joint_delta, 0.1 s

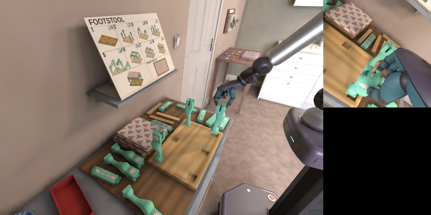R joints 78 18 63 135 -30 2 16, 423 -60 238, 2 12 -99, 100 -9 1, 19, tips 16 22 124, 14 69 125, 6 45 63, -10 43 56, -22 42 51. Torso joints 742. Base. Camera 467 677 659, 29 -78 -55, -93 -36 1

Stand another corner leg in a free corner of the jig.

R401490356517520443511485t503534488i506468487m500500500r500500500l501500501 B500500500
